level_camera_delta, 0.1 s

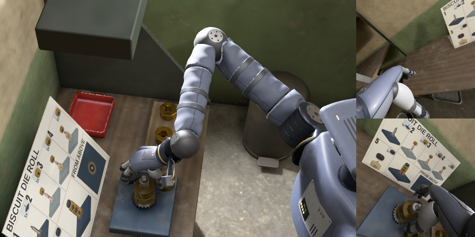R -49 1385 866, 0 100 0, -97 0 24, 79, tips 15 0 125, 24 94 126, 6 94 126, -10 41 66, -22 39 60. L 76 1248 389, 0 100 0, 97 0 24, 96, tips 15 12 123, 21 -106 124, 4 -106 125, -13 -107 122, -28 -104 102. Base. Camera 1520, 3 79 62, 100 -3 0

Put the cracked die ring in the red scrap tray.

R500521500500500500501t500500500i500501500m500500500r500500500l500500500 L500500500 B500500500
